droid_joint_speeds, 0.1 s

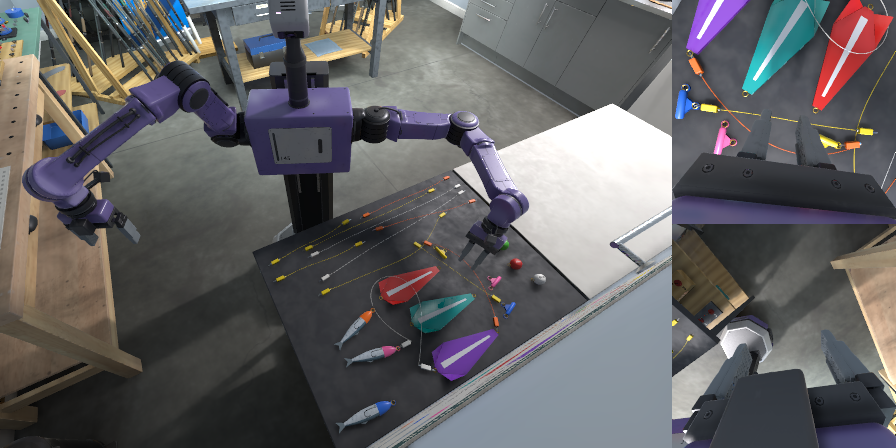R joints 151 -2 -42 81 49 -94 -14, 488 -468 273, 0 0 -100, 0 -100 0, 94. L joints 88 89 91 88 85 85 -76, 499 507 86, 30 -31 -90, -73 -68 -1, 34. Torso joints 685. Base. Camera 955 64 934, -59 4 -81, 6 100 1

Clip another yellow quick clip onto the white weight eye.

[0.00, 0.00, 0.00, 0.00, 0.00, 0.00, 0.00, 0.00, 0.06, -0.12, -0.10, 0.00, -0.07, 0.87, -1.79, 0.64, 0.000, 0.000, 0.000, 0.00]
